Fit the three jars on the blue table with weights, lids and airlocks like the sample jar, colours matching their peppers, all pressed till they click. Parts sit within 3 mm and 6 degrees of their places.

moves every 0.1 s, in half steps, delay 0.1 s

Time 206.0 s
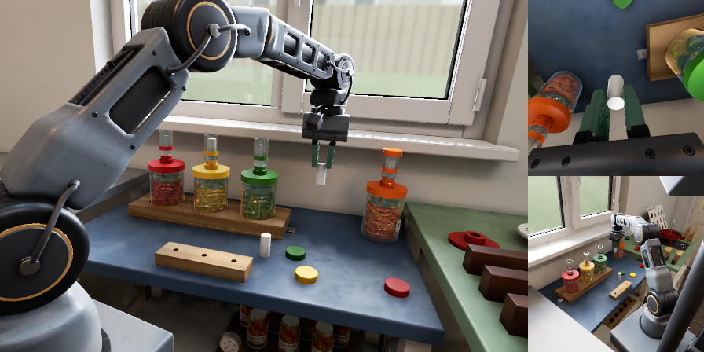C515 R530539424500600500403500524020e471485364

R425428531
R424428529
R424430529
R424432529
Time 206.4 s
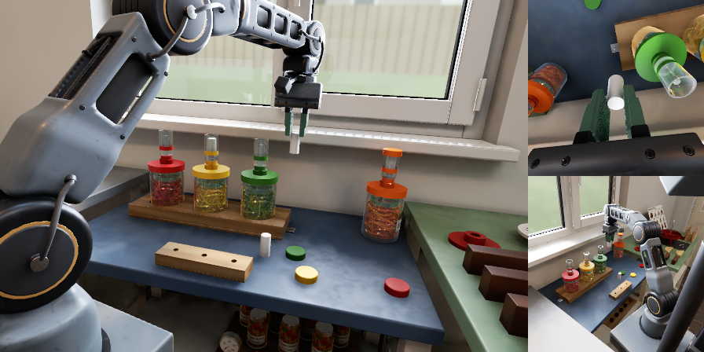C515 R514523430500600500403500524020e463480364

R428444531
R435462527
R454492518
R473514512
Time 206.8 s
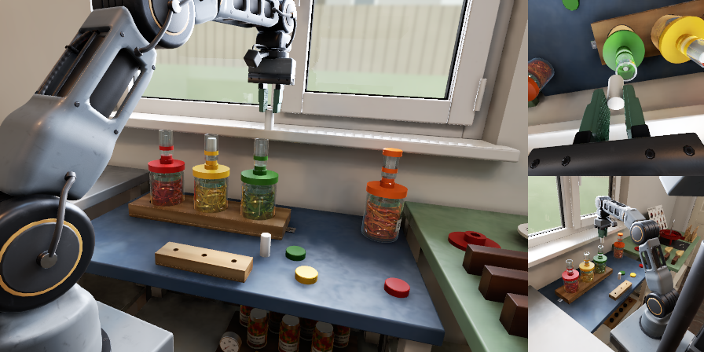C515 R500513436500600500403500524020e457478365

R488518505
hold
hold
hold
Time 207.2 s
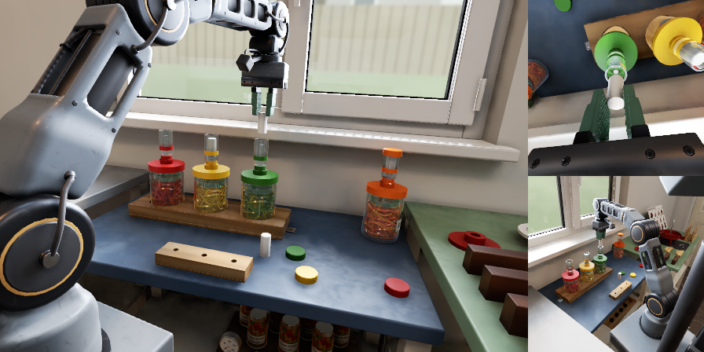C515 R498516437500600500403500524020e455477364

R500512500
R500524497
R499526499
R500524500
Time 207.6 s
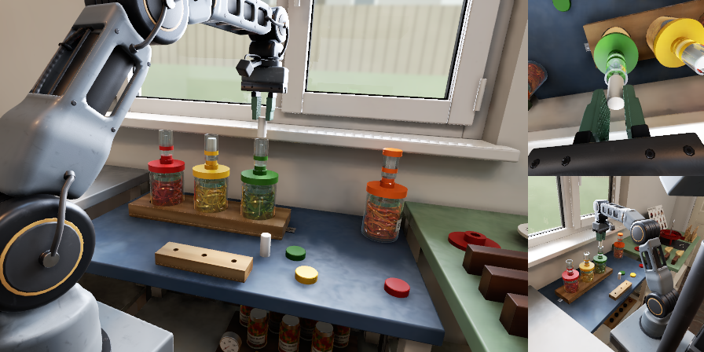C515 R498519437500600500403500524020e455477364

R500534500
R500544500
R500542500
R500530500
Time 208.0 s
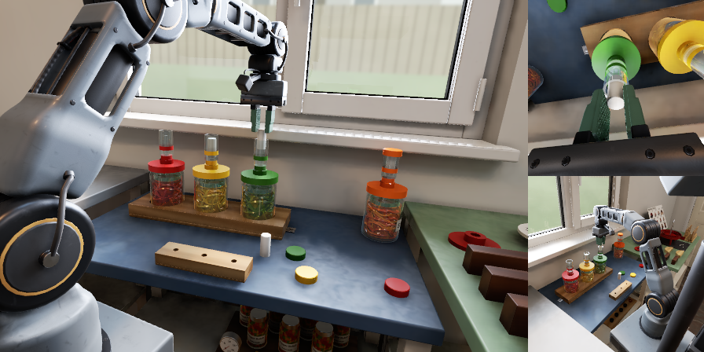C515 R498526437500600500403500524020e455477363

R500516500
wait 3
R500500500500500500510
R500500500500500500508
hold
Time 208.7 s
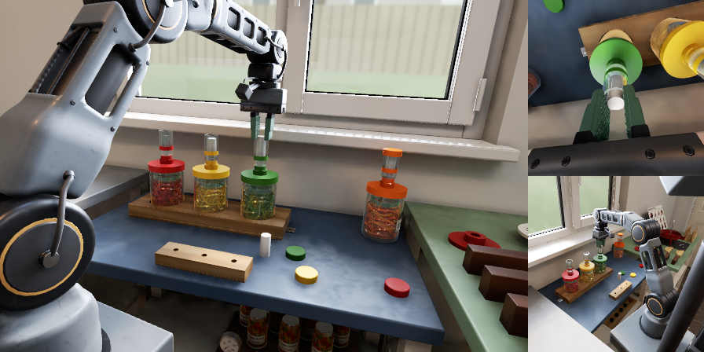C515 R498529437500600500403500524020e455477363

hold
hold
hold
R500490497
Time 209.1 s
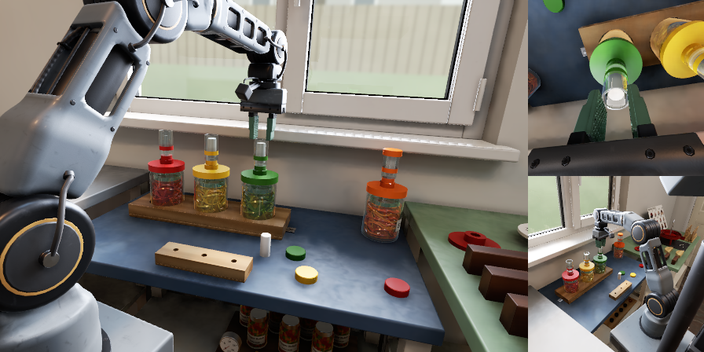C515 R497529437500600500403500524028e455477363

R502470493
R504466475500500500509
R508480449
R510508425
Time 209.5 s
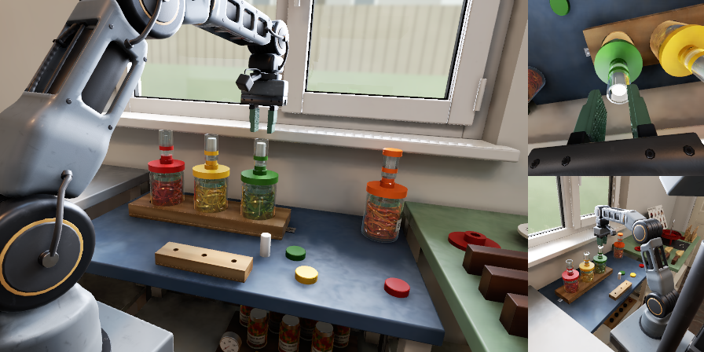C515 R498525433500600500403500524028e454475362

R514534411
R514558409
R512570413
R509582421
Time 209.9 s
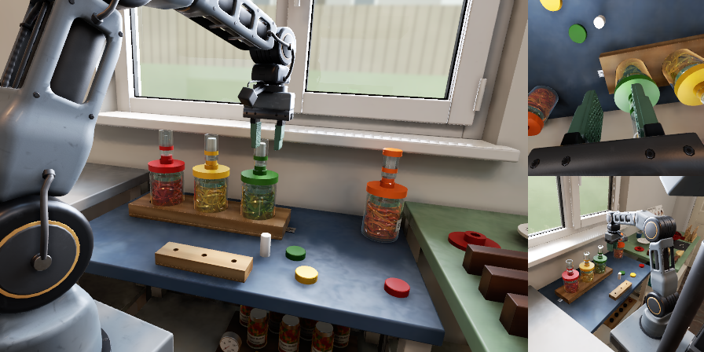C515 R501533415500600500403500524037e451470350

R509592432
R507600448
R506604465
R502596479
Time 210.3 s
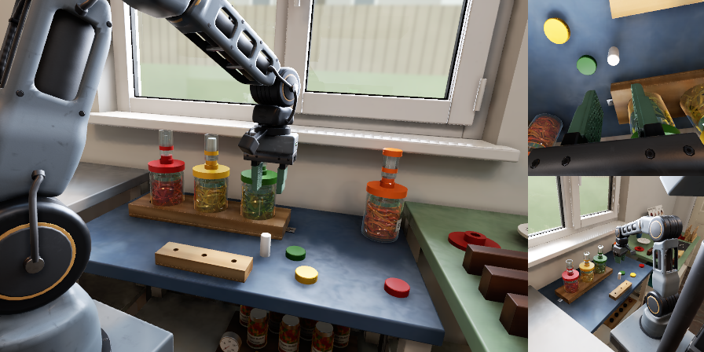C515 R502552403500600500403500524037e450468345

R502576490
R500548497
R500520500
hold
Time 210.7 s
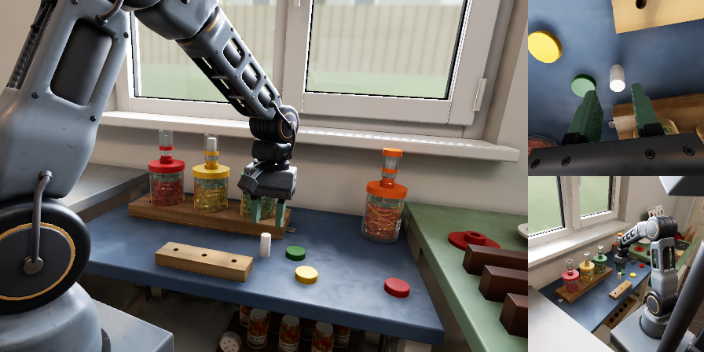C515 R503567401500600500403500524037e454470349

hold
hold
R499518501500500500494
R500536503
R500542503
